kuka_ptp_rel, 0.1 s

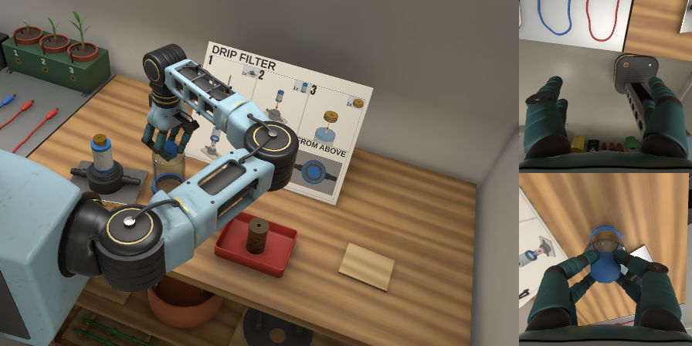R joints 92 36 -88 96 92 -93 -92, 485 -126 136, 0 -1 -100, -88 47 0, 19, tips 19 -17 130, 19 18 130, -19 20 131, -19 -20 131. L joints 39 114 -17 137 -60 92 -53, 287 330 234, 0 0 -100, 0 -100 0, 112, tips 19 66 131, 19 -66 131, -19 -66 131, -19 66 131. Torso joints 625. Base. Camera -304 -441 896, 71 9 -69, 23 -97 11

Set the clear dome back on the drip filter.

R: PTP_REL {A1 0.49, A2 0.03, A3 0.44, A4 0.12, A5 0.53, A6 -0.69, A7 -0.38}
R: GRIP(4.0)
R: SET_index({index_x 0.0, index_y -1.0, index_z 0.0})
R: SET_middle({middle_x 0.0, middle_y -1.0, middle_z -1.0})
R: SET_ring({ring_x 0.0, ring_y 1.1, ring_z 0.0})
L: PTP_REL {A1 0.05, A2 0.03, A3 -0.04, A4 0.01, A5 0.01, A6 -0.01, A7 -0.02}
